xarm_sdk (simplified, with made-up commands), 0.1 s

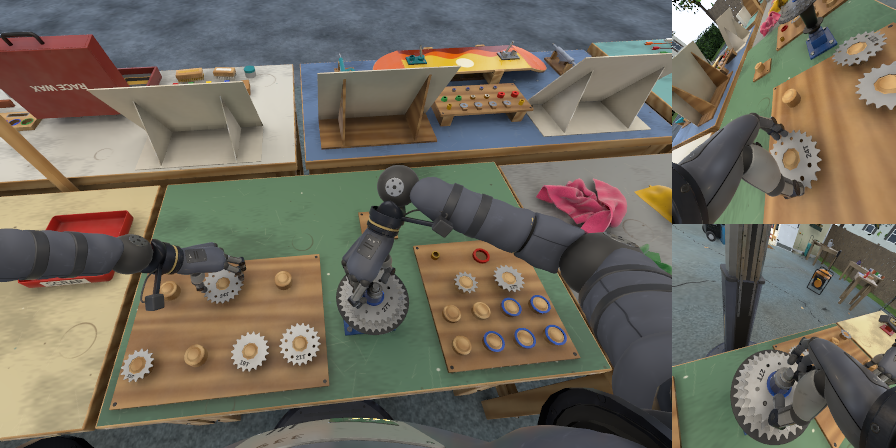R 350 -101 143, -21 -14 -97, -65 76 3, 31, tips 16 15 107, 16 79 107, 6 44 73, -10 41 63, -22 40 58. L 451 245 40, 1 -1 -100, -36 93 -2, 75, tips 15 -1 125, 24 -89 126, 6 -93 125, -10 -41 61, -21 -40 55. Base. Head -5 55. Camera 122 -6 720, 57 -4 -82, -8 -100 0
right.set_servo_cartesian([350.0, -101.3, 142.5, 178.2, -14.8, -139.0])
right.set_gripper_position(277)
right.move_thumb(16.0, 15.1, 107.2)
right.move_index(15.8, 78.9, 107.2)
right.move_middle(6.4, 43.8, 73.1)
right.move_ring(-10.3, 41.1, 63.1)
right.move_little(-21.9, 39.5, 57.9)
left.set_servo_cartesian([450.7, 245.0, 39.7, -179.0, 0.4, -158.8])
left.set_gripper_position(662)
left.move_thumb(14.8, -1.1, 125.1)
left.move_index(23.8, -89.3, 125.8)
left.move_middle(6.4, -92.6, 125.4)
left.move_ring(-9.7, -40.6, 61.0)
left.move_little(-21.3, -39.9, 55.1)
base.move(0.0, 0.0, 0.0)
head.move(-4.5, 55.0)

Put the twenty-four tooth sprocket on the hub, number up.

right.set_servo_cartesian([350.2, -101.2, 157.4, 178.2, -14.9, -139.0])
right.set_gripper_position(276)
right.move_thumb(16.1, 15.0, 107.1)
right.move_index(15.6, 79.0, 107.1)
right.move_middle(6.5, 43.8, 74.2)
right.move_ring(-10.3, 41.1, 65.1)
right.move_little(-21.0, 39.3, 58.8)
left.set_servo_cartesian([449.9, 246.1, 37.6, -178.9, 0.3, -158.8])
left.set_gripper_position(532)
left.move_thumb(15.8, -13.1, 126.1)
left.move_index(22.8, -83.3, 125.9)
left.move_middle(6.4, -85.6, 125.4)
left.move_ring(-9.7, -41.6, 59.0)
left.move_little(-21.3, -40.9, 53.1)
